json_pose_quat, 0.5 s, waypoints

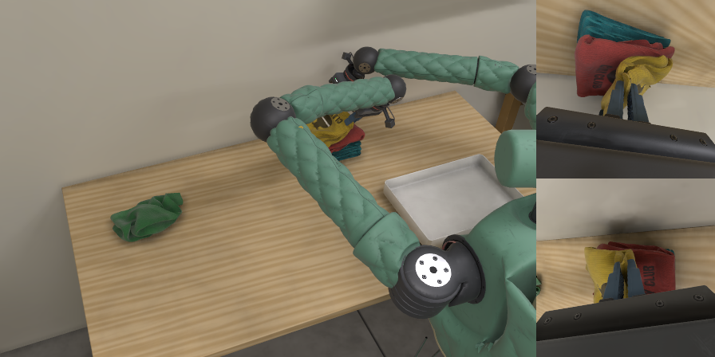R 983 34 166, 34 39 -86, 21 -92 -34, 8. L 848 27 164, 44 39 -81, -24 92 31, 8. Base. Camera -540 828 1389, 68 -25 -68, -35 -94 -1
{"right": {"position": [0.983, 0.034, 0.166], "rotation": [0.190, -0.961, -0.070, -0.189], "gripper": 0.008}, "left": {"position": [0.848, 0.027, 0.164], "rotation": [0.247, -0.079, 0.948, 0.183], "gripper": 0.008}, "base": [0.000, 0.000, 0.000]}

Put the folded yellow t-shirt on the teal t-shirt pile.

{"right": {"position": [0.986, 0.001, 0.132], "rotation": [0.210, -0.956, -0.073, -0.190], "gripper": 0.006}, "left": {"position": [0.850, -0.007, 0.131], "rotation": [0.245, -0.084, 0.944, 0.206], "gripper": 0.006}}
